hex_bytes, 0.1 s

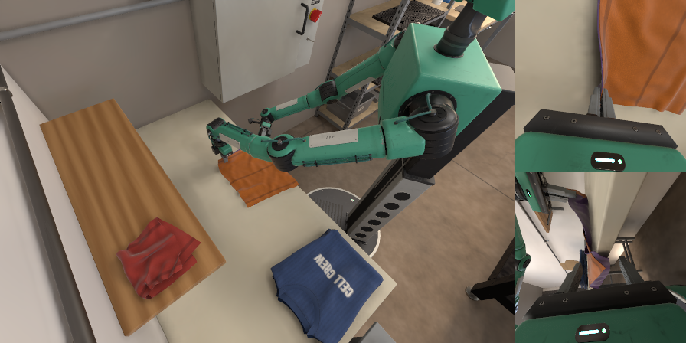R 65 1003 903, -24 17 -96, -17 96 22, 70. L -111 946 747, 10 99 -2, 62 -8 -78, 3. Base. Camera 1776, 4 81 58, 100 -5 0

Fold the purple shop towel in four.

8037FE80F800800800640800800800800800800FFF800800800
